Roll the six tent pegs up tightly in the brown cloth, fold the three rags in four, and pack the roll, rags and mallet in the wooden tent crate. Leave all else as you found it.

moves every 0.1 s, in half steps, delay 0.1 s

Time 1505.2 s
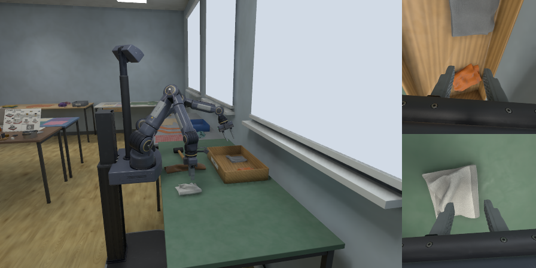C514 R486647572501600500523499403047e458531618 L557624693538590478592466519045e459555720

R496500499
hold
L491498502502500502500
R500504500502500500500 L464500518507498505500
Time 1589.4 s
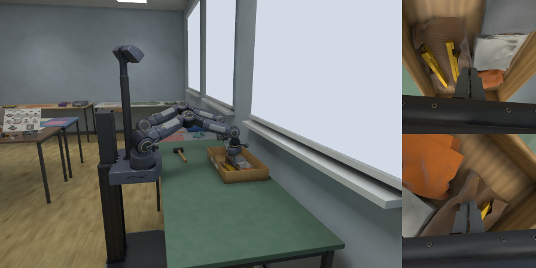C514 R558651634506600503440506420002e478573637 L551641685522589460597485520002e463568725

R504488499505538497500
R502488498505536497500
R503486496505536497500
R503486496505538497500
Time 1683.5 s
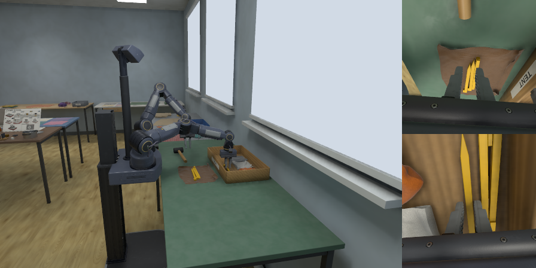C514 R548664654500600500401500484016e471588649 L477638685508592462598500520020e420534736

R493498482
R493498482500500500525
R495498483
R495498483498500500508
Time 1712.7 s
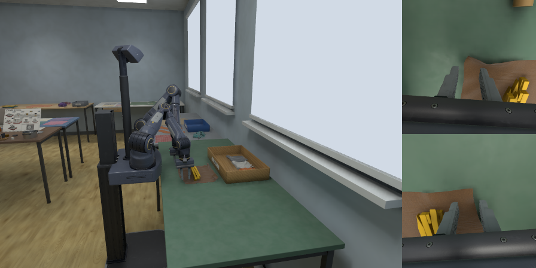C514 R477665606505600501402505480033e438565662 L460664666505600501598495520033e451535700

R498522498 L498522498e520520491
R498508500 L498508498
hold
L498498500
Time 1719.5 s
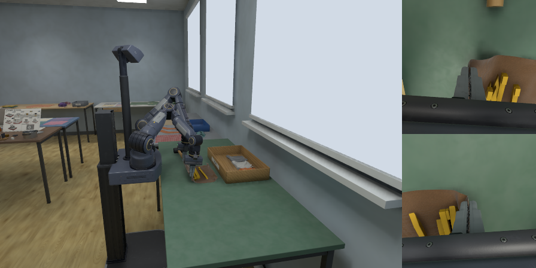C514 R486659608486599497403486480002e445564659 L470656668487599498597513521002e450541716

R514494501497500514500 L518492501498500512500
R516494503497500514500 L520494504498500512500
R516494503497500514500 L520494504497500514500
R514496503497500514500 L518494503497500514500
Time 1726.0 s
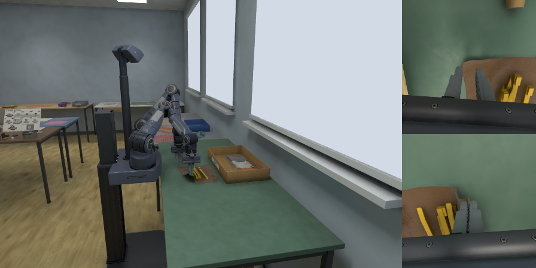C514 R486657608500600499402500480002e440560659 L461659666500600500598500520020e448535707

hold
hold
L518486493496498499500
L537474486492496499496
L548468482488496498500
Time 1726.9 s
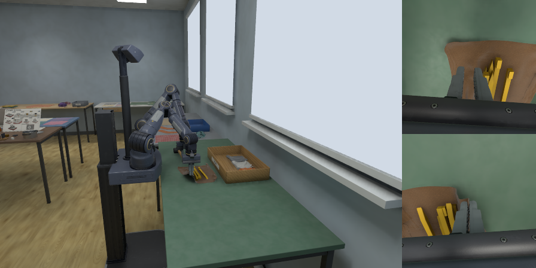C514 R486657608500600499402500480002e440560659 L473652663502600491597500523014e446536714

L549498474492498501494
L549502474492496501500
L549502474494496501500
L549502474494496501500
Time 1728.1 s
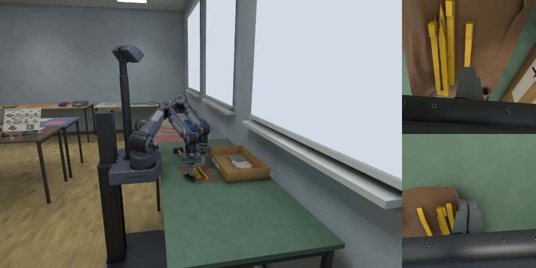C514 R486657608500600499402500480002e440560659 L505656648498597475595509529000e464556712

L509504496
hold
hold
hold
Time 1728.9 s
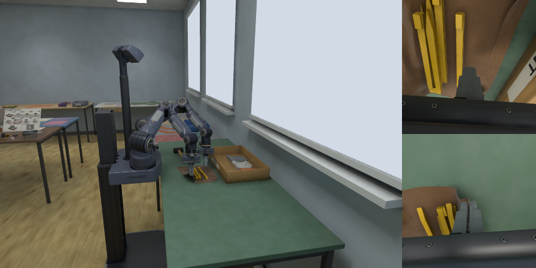C514 R485657608500600499402500480002e440560659 L509659646498597474595510530000e467560711

L498528489508502501500
L499528492510504502500
L498526491510504502500
L499516494
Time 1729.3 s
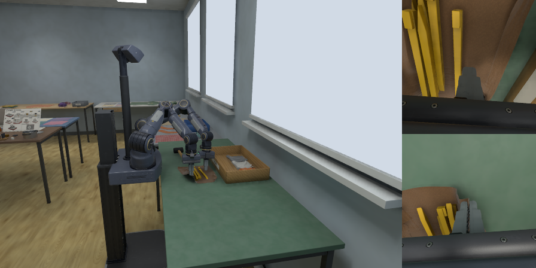C514 R486657608500600499402500480002e440560659 L509666644496598481595510528000e470564705

hold
hold
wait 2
L498500498
L498502498
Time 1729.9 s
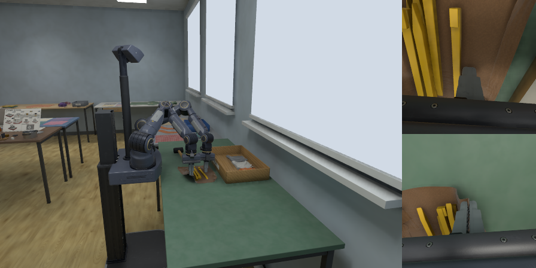C514 R486657608500600500402500480002e440560659 L509668643495598483596510528000e471565703

L498504500
L498504500
L498506500
L498506500
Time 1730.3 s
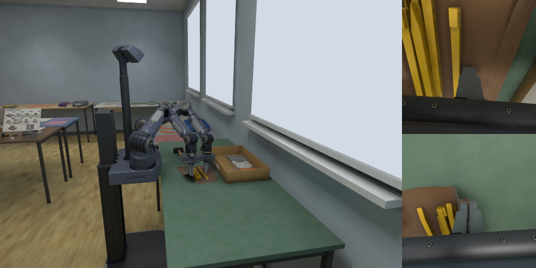C514 R486657608500600500402500480002e440560659 L509669643495598483596510528000e471565702

L498504500
L498504500
L498504500500500502500
hold
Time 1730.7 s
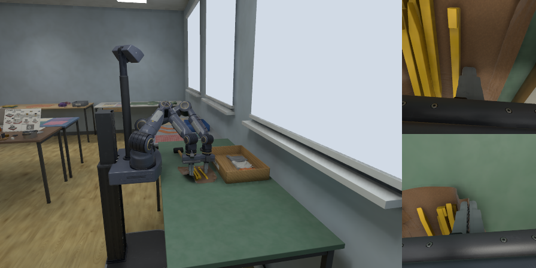C514 R486657608500600500402500480002e440560659 L509670643495598483596510528000e471566702

L498498500500500500500
hold
hold
hold
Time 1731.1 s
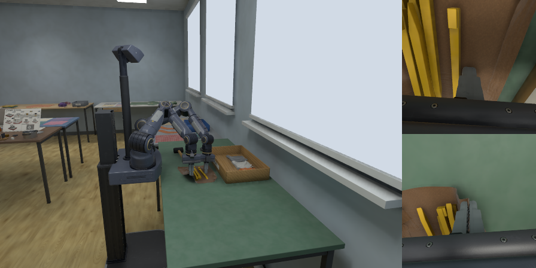C514 R486657608500600499402500480002e440560659 L509670643495598483596510528000e471566702

hold
hold
hold
L498500500500500500510
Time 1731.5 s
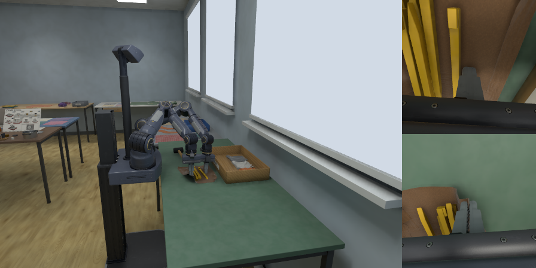C514 R486657608500600500402500480002e440560659 L509670643495598483596510528000e471566702

L496500499500500500507
L496500499500500500509
L494500497
L492498497500500500512
hold
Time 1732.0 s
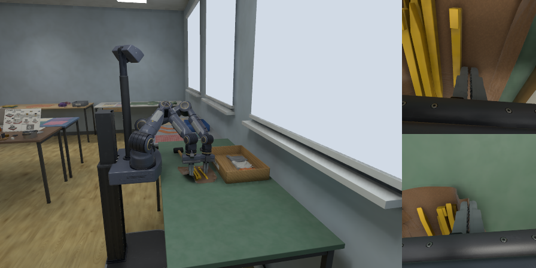C514 R486657608500600500402500480002e440560659 L508670643495598483596510528004e471566702

L494500499500500500512
L492500499
L492500499500500500504
L492500497
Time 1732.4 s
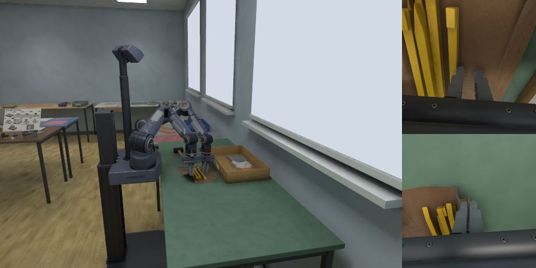C514 R486657608500600499402500480002e440560659 L507670643495598483596510528020e471565702

L494500497500500500504
L494500497
L494500499
hold
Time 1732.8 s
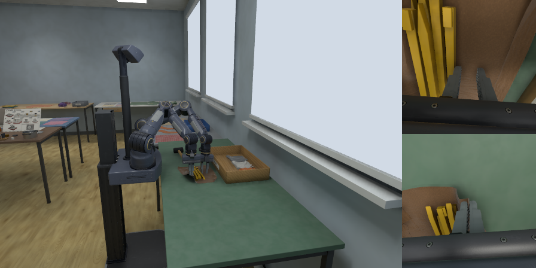C514 R486657608500600499402500480002e440560659 L506670642495598483596510528024e471565702

hold
hold
L496500499500500500504
L494500499
hold
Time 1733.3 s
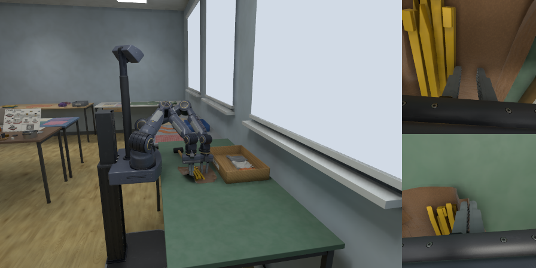C514 R486657608500600499402500480002e440560659 L506670642495598483596510528024e471565702

L498498498
L500494498
L502490500
L502490500
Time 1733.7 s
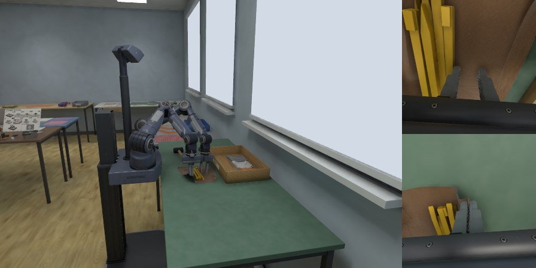C514 R486657608500600499402500480002e440560659 L506669642495598483596510528028e471564702

hold
hold
hold
L497474506
L494452511
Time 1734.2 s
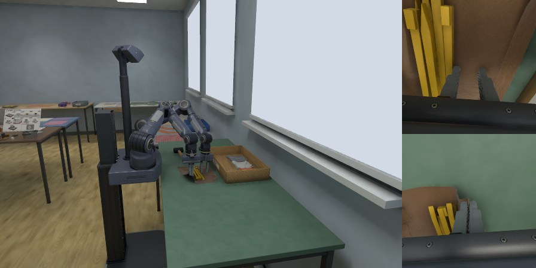C514 R486657608500600500402500480002e440560659 L506668642495598483596510528028e471564702

L485450518502500498500
L474460522
L465468526504502499500
L458474531505502497500
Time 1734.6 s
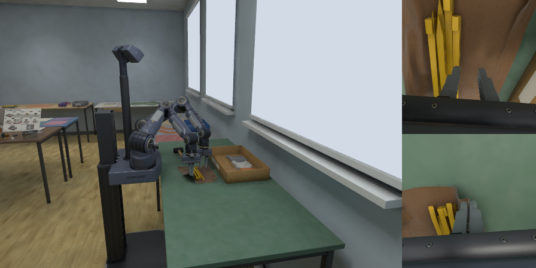C514 R486657608500600500402500480002e440560659 L503659646496599484596509528028e466556706

L453476532505502497500
L451478532503504496503
L452482530503504496500
L450486527504502499500
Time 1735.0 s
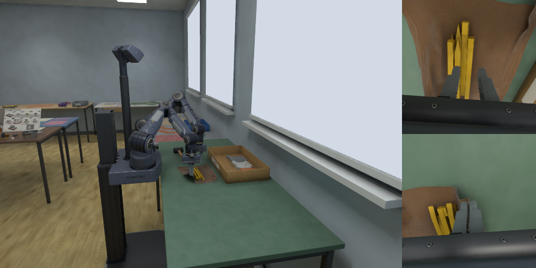C514 R486657608500600500402500480002e440560659 L494654653498599486596506526028e459547710

L449494523506502499500
L445500522507504497500
L443502522507504497500
L441502522506504499503
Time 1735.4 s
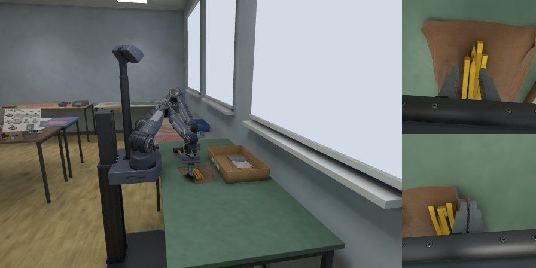C514 R486657608500600499402500480002e440560659 L484652658499599490597503524031e452541712

L443502522506504499500
L445502520507504497500e480482500
L446510517509504498500
L449520513509502498500
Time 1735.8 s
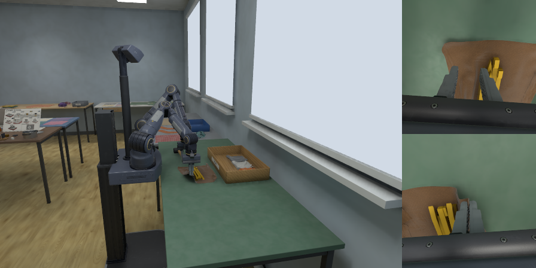C514 R486657608500600499402500480002e440560659 L471653663501600495598500521034e447536712

L452528509509500496500
L456528506507500493503
L471518503
hold
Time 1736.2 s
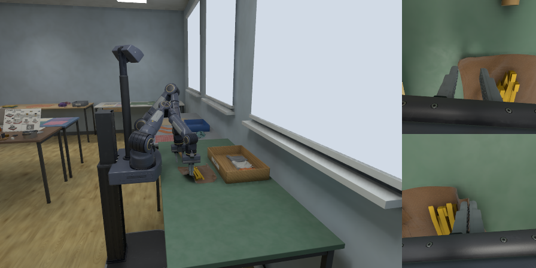C514 R486657608500600499402500480002e440560659 L462659666504600500598496520034e447533705

hold
hold
L498500498
hold
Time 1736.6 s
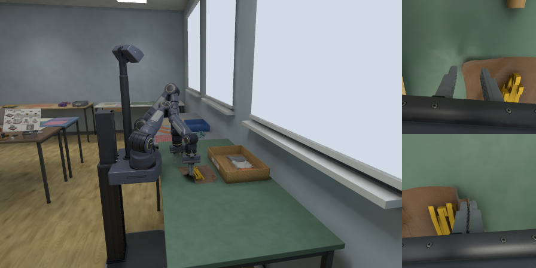C514 R486657608500600499402500480002e440560659 L460659666505600501598495520037e447533704

hold
hold
L498510498502500500497
L496522497502500498495
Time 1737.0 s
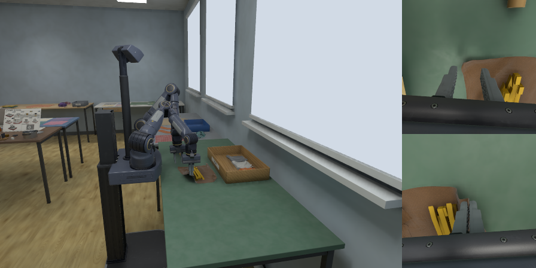C514 R486657608500600499402500480002e440560659 L460660666505600501598495520037e448533704

L495528495
L495528495
L495526495
L494522497
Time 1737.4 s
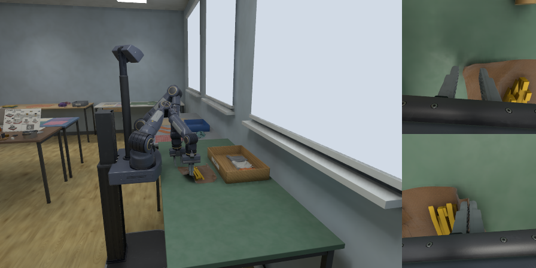C514 R486657608500600499402500480002e440560659 L460666665505600502598495520032e452536698

L496514497
hold
L498500498500500500497
L498498498500500500497
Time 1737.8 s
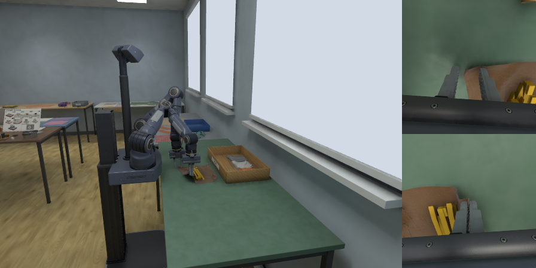C514 R486657608500600499402500480002e440560659 L459668665505600502598495520032e455538695

hold
hold
L498500500
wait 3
L498500500
L498504500
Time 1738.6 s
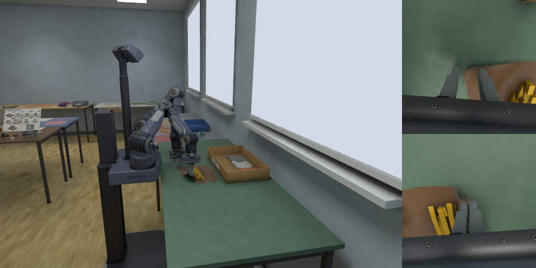C514 R486657608500600499402500480002e440560659 L459668665505600502598495520029e455538695

L498508500
L498508498
L498506498
hold
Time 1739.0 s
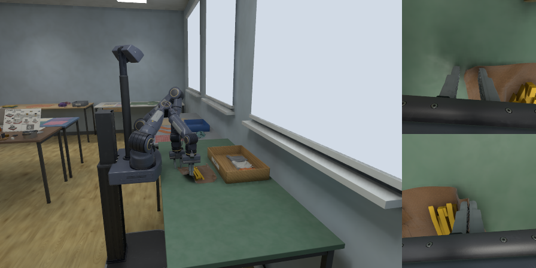C514 R486657608500600499402500480002e440560659 L459670665505600502598495520029e456539694

L498500500
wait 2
L498500500
L498502500
hold
L498502498
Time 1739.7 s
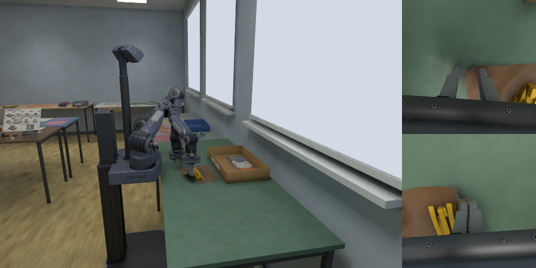C514 R486657608500600499402500480002e440560659 L459670665505600502598495520029e456540694

L498502498500500500497
hold
L500502498500500500493
hold
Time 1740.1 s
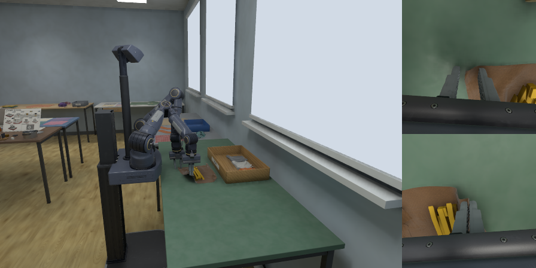C514 R486657608500600499402500480002e440560659 L459670665505600502598495520029e456540694

L502502500500500500489
L504500501
L506500501500500498493
hold
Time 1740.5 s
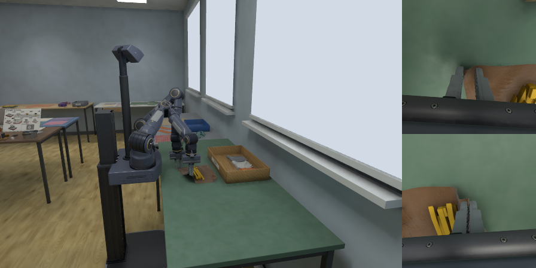C514 R486657608500600499402500480002e440560659 L460671665504600501598495520012e456540695

L502502500500500500497
L502502500
L502502500500500500497
L502502500
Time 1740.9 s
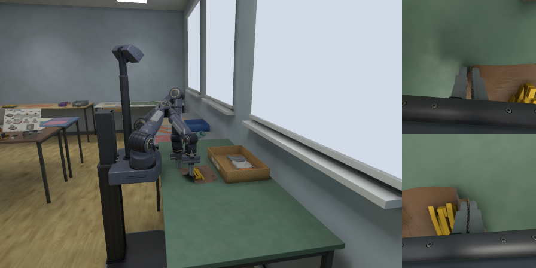C514 R486657608500600500402500480002e440560659 L461670665505600501598495520002e456540695

L502502500
L502502500
L502500500
L502502500
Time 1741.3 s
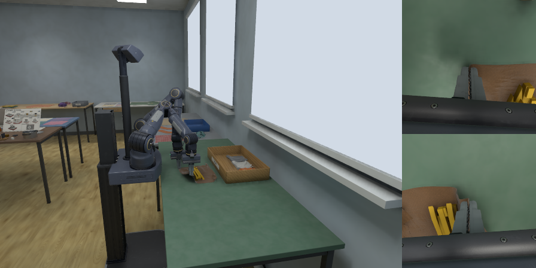C514 R486657608500600499402500480002e440560659 L461670665505600501598495520002e456540695

hold
L500502500
hold
hold
hold
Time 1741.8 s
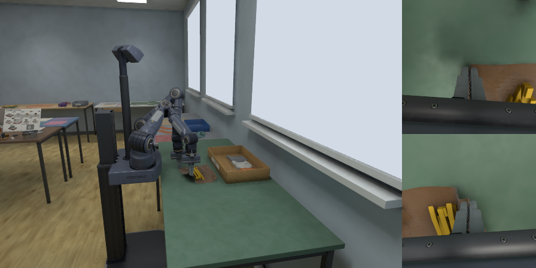C514 R486657608500600499402500480002e440560659 L462670665505600501598495520002e457540696

hold
hold
L498502500500500500497
hold
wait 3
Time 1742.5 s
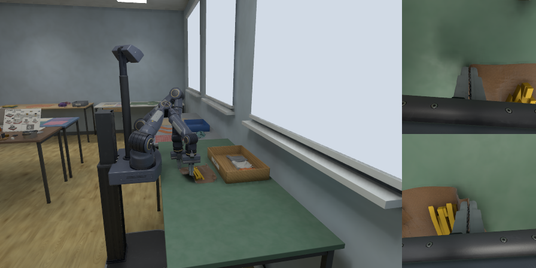C514 R486657608500600499402500480002e440560659 L462670665505600501598495520002e457540696

hold
R498498500500500498500 L498490500500498502500
R496498499503500496500 L498480500
R498498500502500500500 L502476502499500504500
R500498498499500508500 L504476503499500506500
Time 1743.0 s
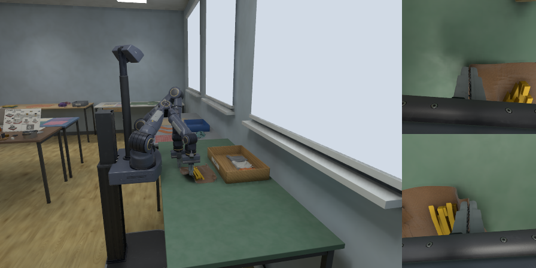C514 R485657608501600500402501480002e440560659 L462668665504600501598496521002e455539698

R506498501498500512500 L506476501499500506500
R506496501498500512500 L506476501499500506500
R506496501498500510500 L504478503499500506500
R508496499498500510500 L506478503499500506500
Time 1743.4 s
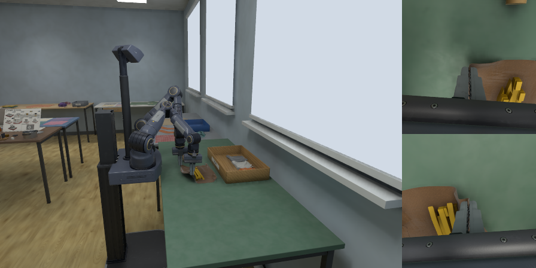C514 R487657608493600499402493480002e442561658 L463663666499600500598501521002e452538705

R508496499498500512500 L510480502499500508500
R508496499498500512500 L514482503499500508500
R508496501498500512500 L516484503499500508500
R506496501498500512500 L514484503499500508500
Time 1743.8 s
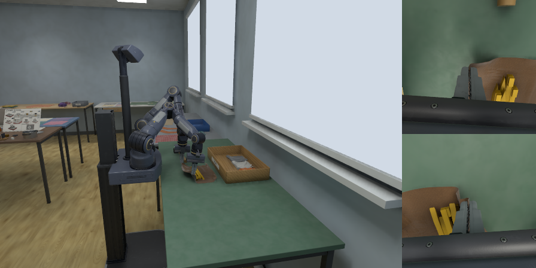C514 R489656608485599497403484480002e446562658 L466659667494600499598506521002e450538711

R508498501496500511500 L514484503499500508500
R508498499496500509500 L516484503499500508500
R508498501498500510500 L516484503499500508500
R508498501498500512500 L516486503498500510500
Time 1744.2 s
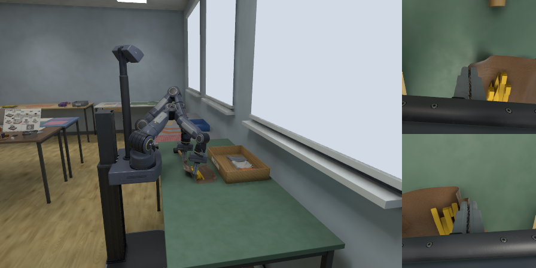C514 R491656609477597495405476480002e449564657 L470656668488599498597513521002e450540715

R508498501498500512500 L516490503498500510500
R508498501498500512500 L518494503498500512500
R508498499498500512500 L520494504498500512500
R510500500498500510500 L520494504498500512500
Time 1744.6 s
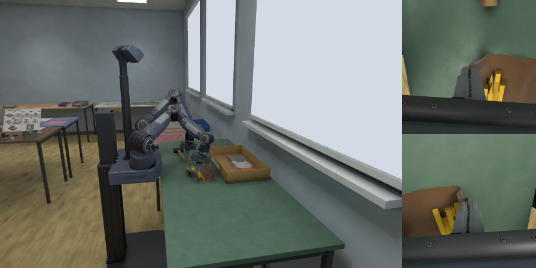C514 R493655609468594493408467481002e454567656 L473654669480598496596521520002e451543717

R508500501498500510500 L518494503498500512500
R508500501498500512500 L518496503498500512500
R510500502498500512500 L518496503497500514500
R510502500498500512500 L520494504496500513500
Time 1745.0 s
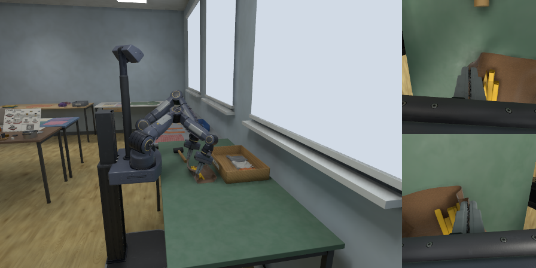C514 R495656610460591491411459482002e458569654 L478653670471596494593530520002e454547719

R510502502498500512500 L520498502496500513500
R508500501498500512500 L518502503497500514500
R508500501498502510500 L518504503499500516500
R508502499498500510500 L518504503497500516500
